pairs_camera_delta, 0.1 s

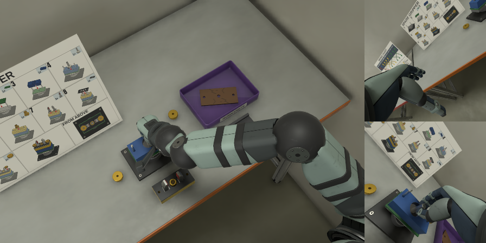R -91 47 1022, -1 41 91, -55 -76 34, 6, tips 13 30 104, 17 51 106, 4 48 105, -11 44 103. L -237 411 778, 5 45 89, 76 57 -32, 81, tips 13 10 103, 18 -89 104, 3 -89 105, -11 -90 102. Base. Camera 1039, -5 -45 -89

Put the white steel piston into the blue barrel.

R: position x=+0 y=+3 z=+6 grip=-6 thumb thumb_x=+1 thumb_y=+2 thumb_z=+0 index index_x=+0 index_y=-2 index_z=-1 middle middle_x=+0 middle_y=+0 middle_z=+0 ring ring_x=+0 ring_y=+0 ring_z=+0 | L: position x=+0 y=+0 z=+0
